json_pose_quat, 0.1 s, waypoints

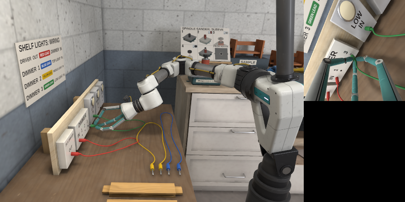R 775 -176 54, 88 1 -47, -47 0 -88, 7, tips 0 -12 198, 9 7 199, -4 5 199. Base. Camera 542 757 529, -2 -94 -35, -100 1 3
{"arm": {"position": [0.775, -0.176, 0.054], "rotation": [0.364, -0.609, 0.605, -0.362], "gripper": 0.007, "thumb": [0.000, -0.012, 0.198], "index": [0.009, 0.007, 0.199], "middle": [-0.004, 0.005, 0.199]}, "base": [0.000, 0.000, 0.000]}

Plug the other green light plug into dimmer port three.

{"arm": {"position": [0.794, -0.179, 0.055], "rotation": [0.365, -0.607, 0.605, -0.364], "gripper": 0.000, "thumb": [0.000, -0.009, 0.197], "index": [0.002, 0.001, 0.196], "middle": [0.003, -0.002, 0.196]}}
